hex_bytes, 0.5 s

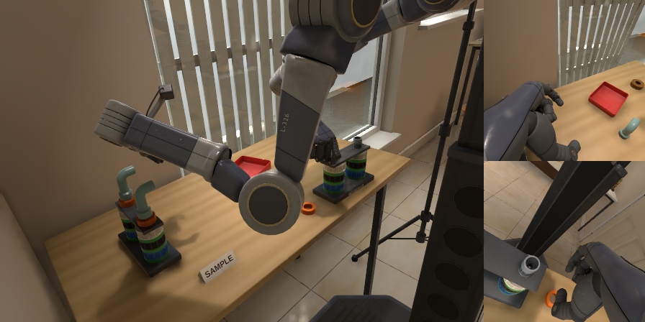R 171 404 723, 1 100 0, 55 -1 -83, 17, tips 16 24 106, 17 69 107, 6 44 73, -10 40 65, -22 39 59. L -174 332 682, 52 80 31, 51 0 -86, 43, tips 15 -7 120, 15 -86 120, 6 -43 74, -10 -40 66, -21 -39 60. Base. Camera 534, -4 46 89, 100 9 0

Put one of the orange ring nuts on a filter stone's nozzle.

5C283AB0280C803893D0E80680C7FE8038047FD8008008008008008007FC7FD80C8017F97FA8008008008DB800800800800800800800800800800800800800800800800800800
